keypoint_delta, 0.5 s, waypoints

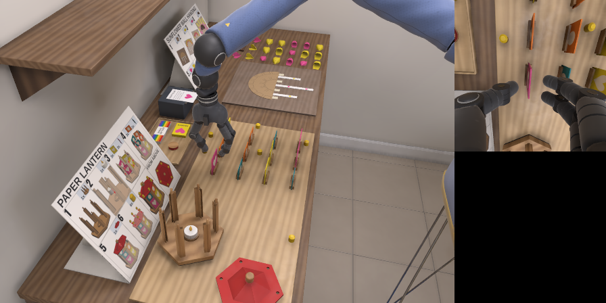R -34 835 1021, 8 100 -2, 97 -9 -23, 39, tips 0 -32 177, 15 30 178, -15 30 178. Base. Camera 1742, 1 64 77, 100 -1 0

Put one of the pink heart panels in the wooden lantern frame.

R499527499524498494478502505t500516497i500486498m500486498 B500500500
